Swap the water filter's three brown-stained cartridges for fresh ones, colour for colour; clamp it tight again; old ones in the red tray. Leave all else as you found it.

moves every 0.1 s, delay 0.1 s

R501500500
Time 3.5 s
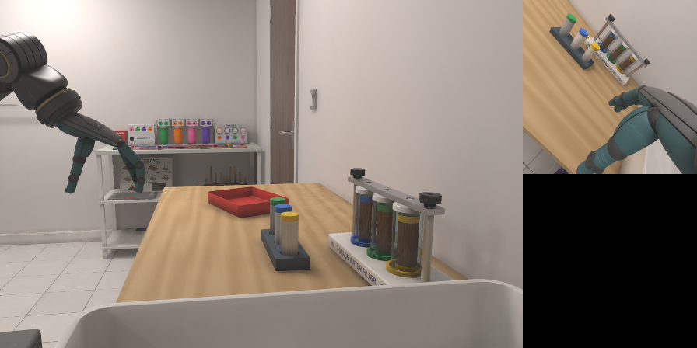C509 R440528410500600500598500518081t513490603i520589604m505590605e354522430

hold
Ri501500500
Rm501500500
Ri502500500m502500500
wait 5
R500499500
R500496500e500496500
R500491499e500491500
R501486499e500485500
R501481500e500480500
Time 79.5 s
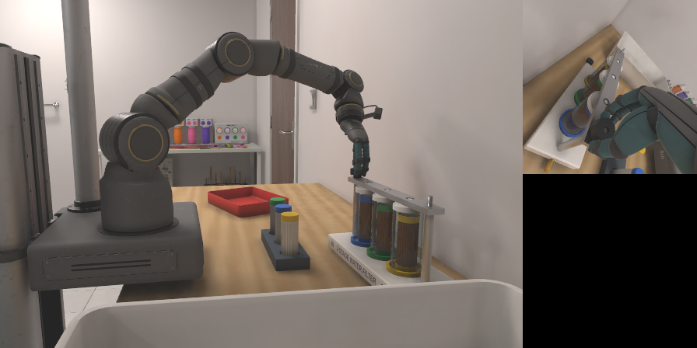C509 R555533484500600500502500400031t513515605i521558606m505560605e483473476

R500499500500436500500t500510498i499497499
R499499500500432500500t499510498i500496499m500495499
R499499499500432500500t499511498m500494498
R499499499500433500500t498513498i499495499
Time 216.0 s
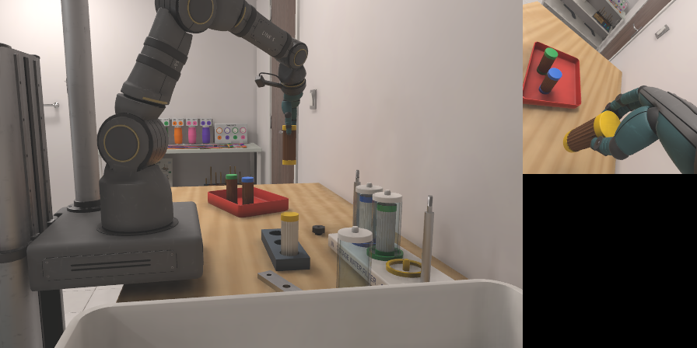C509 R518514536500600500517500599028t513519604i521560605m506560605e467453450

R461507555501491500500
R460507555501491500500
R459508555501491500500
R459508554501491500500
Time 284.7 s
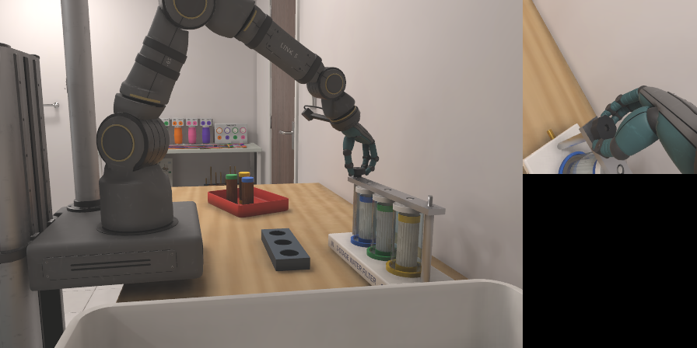C509 R555534485499600499592501540027t510518604i520558605m505558604e468453443

R499499502500550499500t507515497
R499499502499556499500
R500499502499562499500
R500499502498567499500
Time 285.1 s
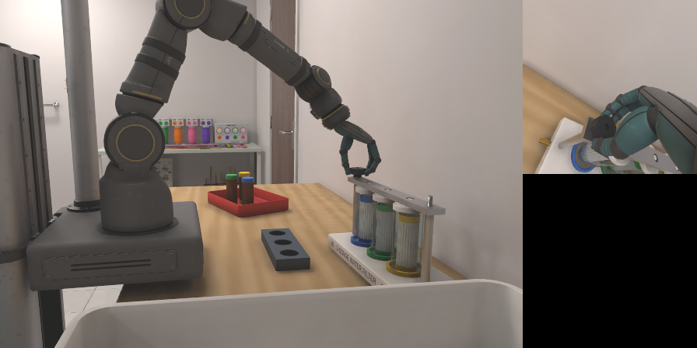C509 R554534484499600501597502478027t512519604i520559605m505558604e464452454

R501499502498569499500e532525532
R501499502498569500500
R501499502499569500500
R500499502499568500500
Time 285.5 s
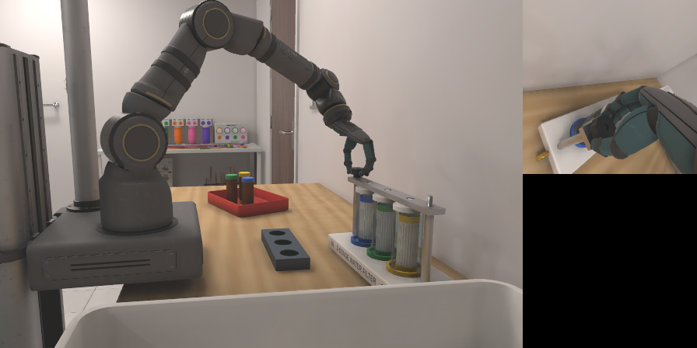C509 R554533484500600501550501413027t512519604i520559605m505558604e474460465

R500499502499563500500
R500499502499543500500
hold
hold
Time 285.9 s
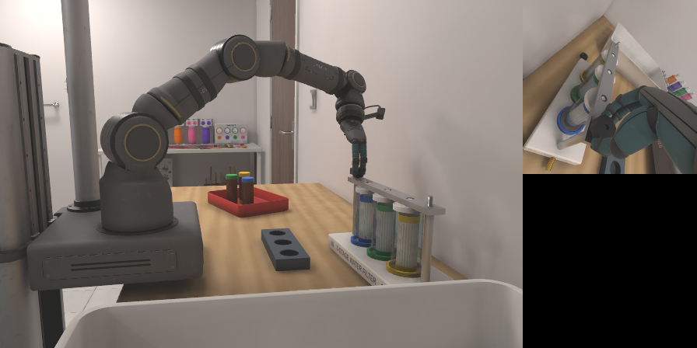C509 R554534485500600500485500401027t513519604i520559605m505558604e486474473

hold
Rt504514497i498490498
R501499500499498501500t502507499i499495499m500497499
R501499500499495501500t500499500i501500500m500501500
R501499500500486501500i500501500
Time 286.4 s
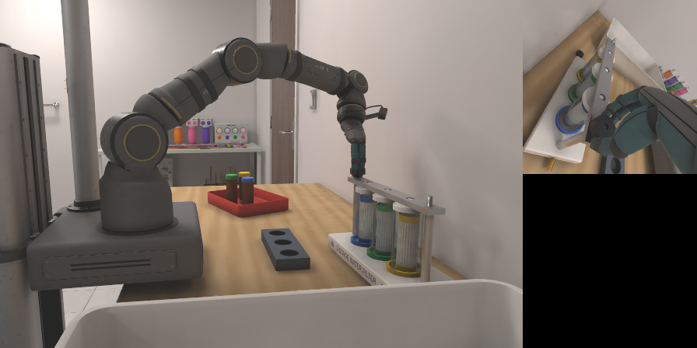C509 R554533485500600500483500401028t513519605i520559605m505558604e487476474

R501499500500476500500t500499500i500502500m500502500
R501499499500460500500t500498500i500502500m500502500
R501499499500446500500t500497500i500503500m500503500
R501499499500436500500
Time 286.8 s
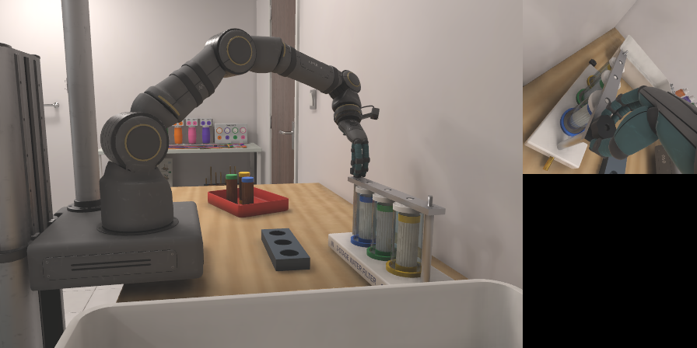C509 R554534485500600500508500400032t513516605i521562605m505561605e483470472

R501499499500432500500
R501500499500432500500
R500500499500433500500m500501501
R500500500500436500500
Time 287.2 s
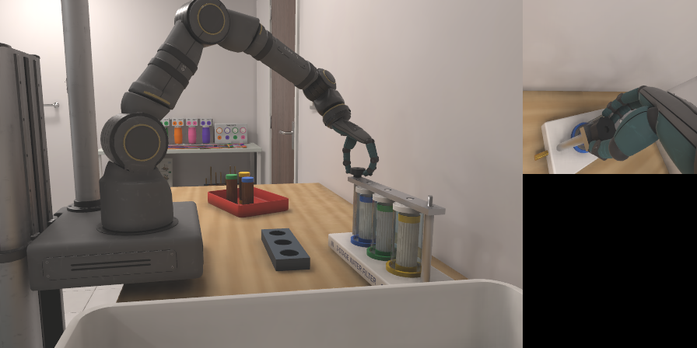C509 R555533484500600500577500436036t513514605i521564605m505563605e470457462

R500500500501441500500
R501500500501445500500
R502500500501449500500
R503500500501452500500e514504465
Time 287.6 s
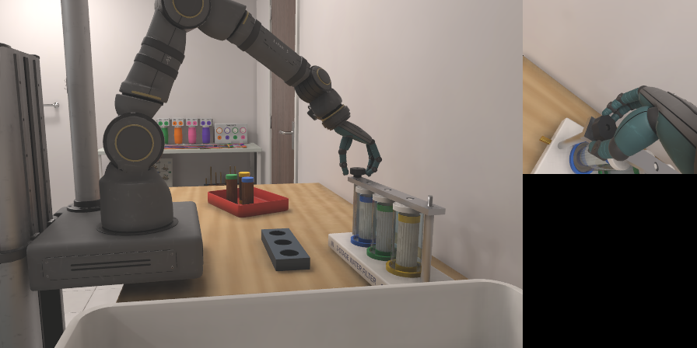C509 R554534485499600499600501505037t513514605i521564605m505564606e464452453

R503500500501450500500
R503499501501444501500
R502497501502438501500
R502496502503434501500
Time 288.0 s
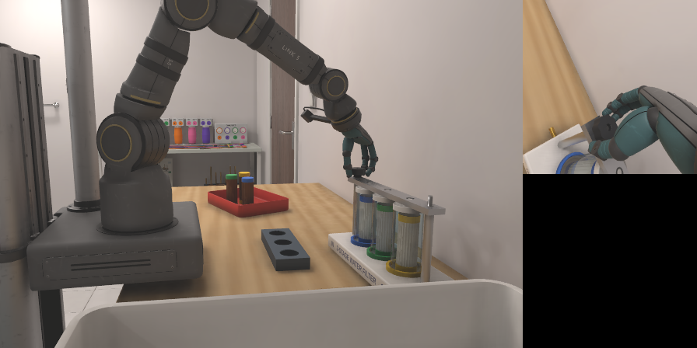C509 R554534485500600497579502562037t513514605i521564605m505564606e470455439

R501496501503432501500
R501498500503431501500
R500500500502431501500
R500501500501432502500t499501500
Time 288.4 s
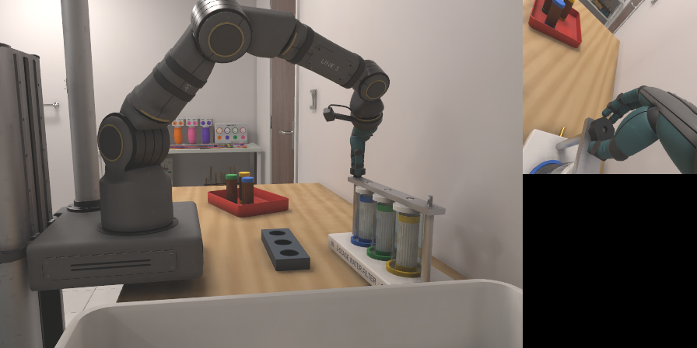C509 R555533485501600499499501600038t513514605i521564605m505564606e490474427

R498501500500444502500
R498501499500466502500t500501500
hold
hold
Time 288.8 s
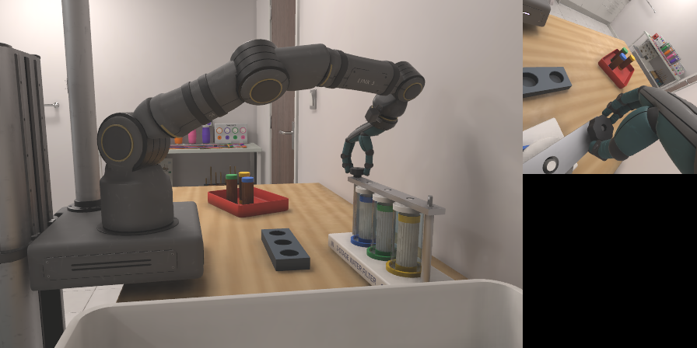C509 R555533486501600500444500583037t513514605i521564605m505564606e499485435

hold
R500500500
Rt500505500i499494500m500494500
R500500500500502500500
R500500500500503500500t500501500i500494500m500494500
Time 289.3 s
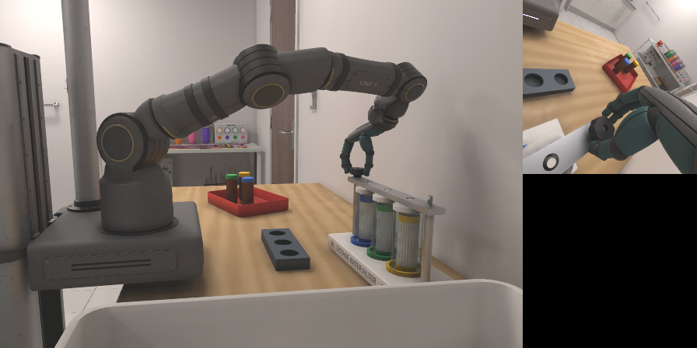C509 R554533485500600500442500582035t513515605i520563606m505562606e500485436

R499500500500504500500t500502500i500499500m500499500
R499500500500509500500t501507499i500497499m500498499
R500500500500516500500t501514497i499495499m500496498
R500499500500530500500t502518496i499493498m500494497
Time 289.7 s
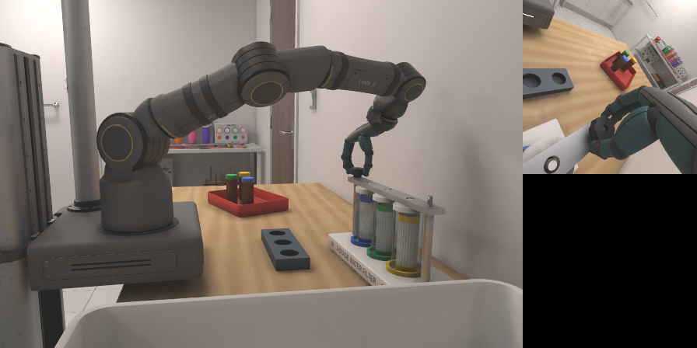C509 R554534485500600500447500585030t512516605i520558605m505557605e499484435

R500499500500546500500t503516496
R499499500500559500500t503517496i499493498m500494498
R499499500500566500500
R499499500500568500500
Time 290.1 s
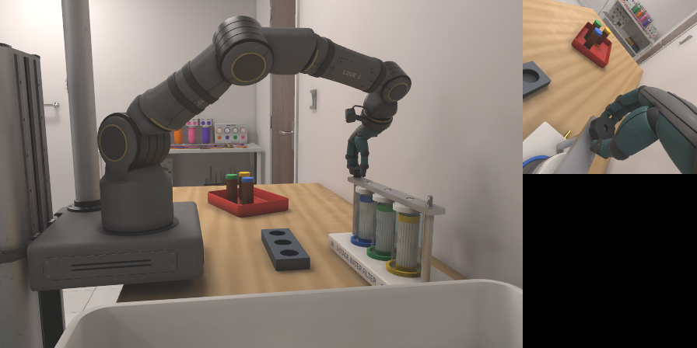C509 R555534485500600499492501600027t511517604i520557605m505556604e490474427

R499500500500568500500t505517496
R499501500500565499500
R498500501500559499500
R498500501500553499500
